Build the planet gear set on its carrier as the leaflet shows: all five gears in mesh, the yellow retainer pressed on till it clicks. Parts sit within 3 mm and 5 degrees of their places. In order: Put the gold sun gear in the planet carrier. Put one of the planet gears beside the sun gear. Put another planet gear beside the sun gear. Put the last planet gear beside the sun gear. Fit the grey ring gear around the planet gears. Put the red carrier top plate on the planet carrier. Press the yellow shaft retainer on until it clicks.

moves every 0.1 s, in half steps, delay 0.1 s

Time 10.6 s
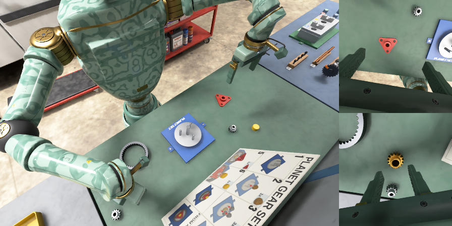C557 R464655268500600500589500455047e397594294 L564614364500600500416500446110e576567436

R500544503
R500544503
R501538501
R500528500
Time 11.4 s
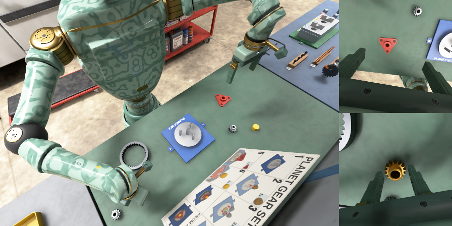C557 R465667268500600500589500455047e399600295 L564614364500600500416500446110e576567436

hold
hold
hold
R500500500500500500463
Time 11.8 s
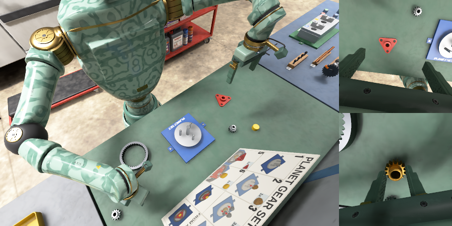C557 R465667268500600500589500455037e398600295 L564614364500600500416500446110e576567436

hold
hold
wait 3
R499472501
R500442503
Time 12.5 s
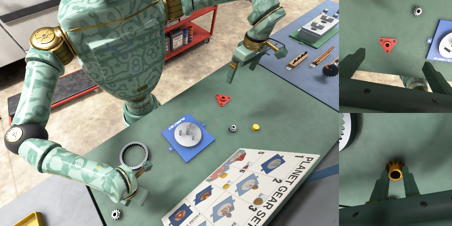C557 R464666268500600500589500455025e398599295 L564615364500600500416500446110e576567436

R510416512
R523408529
R541420551500498500500e520468496
R556442570500496500500
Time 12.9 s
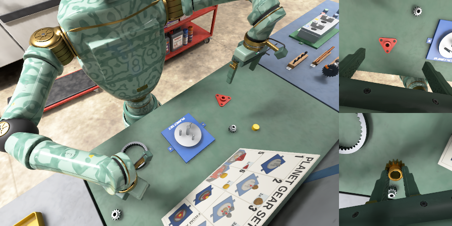C557 R469648274500600500589500455025e399591293 L564614364500600500416500446110e576567436

R566464579500496500500
R572478584501496501500
R572488587
R570490586501496499500
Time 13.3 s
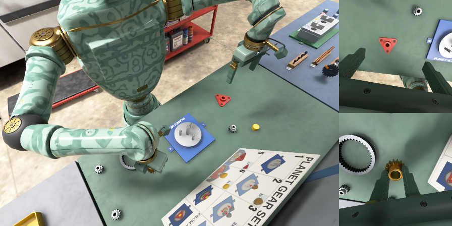C557 R482643289499600500590501457025e408589294 L564614364500600500416500446110e576567436

R570490586e569508517
R570490586501496499500e575508522
R572492587500496500500e578504528
R570492586499496499500
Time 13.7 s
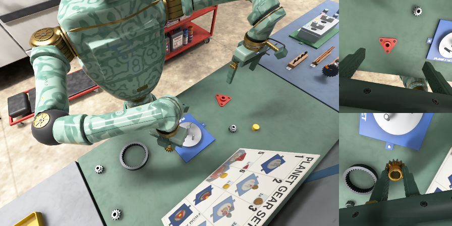C557 R499641310500600500592501460025e428590299 L564614364500600500416500446110e576567435

R567492580
R559492572500498500500
R545492555
R530494538501498499500
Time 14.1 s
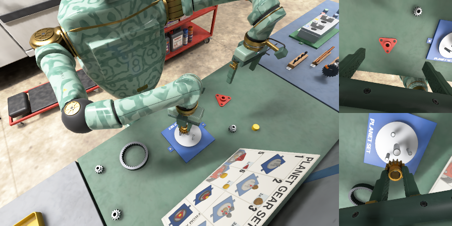C557 R511640324499600500592501461025e440589305 L564614364500600500416500446110e576567435

R515498519
hold
hold
hold
R499510501
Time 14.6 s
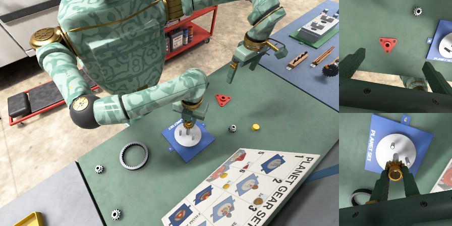C557 R514640327500600500592500462025e444589308 L564614364500600500416500446110e576567435

R501522501
R501528501
R500526500
R499524501
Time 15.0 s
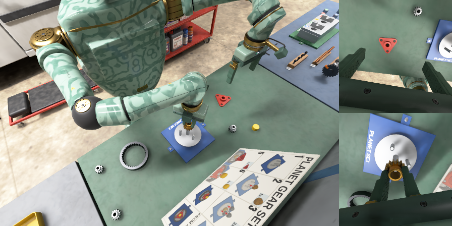C557 R514644327500600500592500462025e444591309 L564615364500600500416500446110e576567436

R497524500e497524503
R497524500
R497526500
R497526500
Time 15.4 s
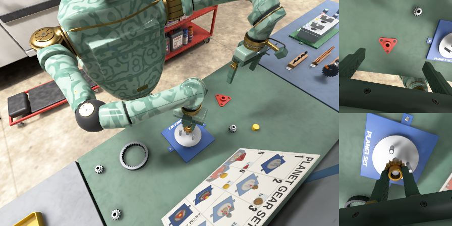C557 R514650328500600501593500462025e444596309 L564614364500600500416500446110e576567436

R497526500
R497524500
R497524500
R497524500
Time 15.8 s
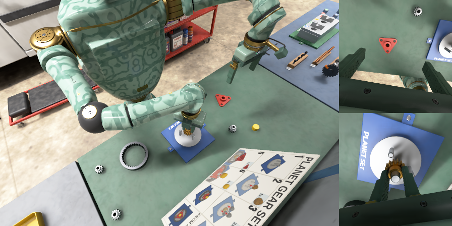C557 R514655328500600500593500462025e444599310 L564615364500600500416500446110e576567436

R497522500
R497514500
R497504500499500501510
R499500499499500501506
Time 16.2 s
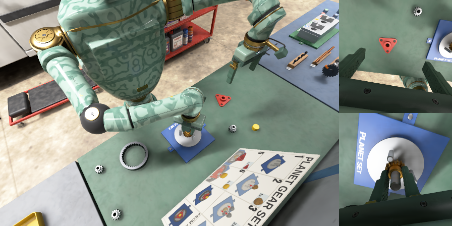C557 R514660328500600500593500462025e444601311 L564614364500600500416500446110e576567436

R499498499
hold
hold
hold
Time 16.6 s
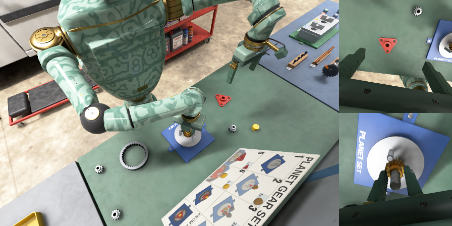C557 R514660327500600500593500462031e444601311 L564614364500600500416500446110e576567436

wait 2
R499472501
R497444500500502500510
R483422495500506500500
R463416488500510500500
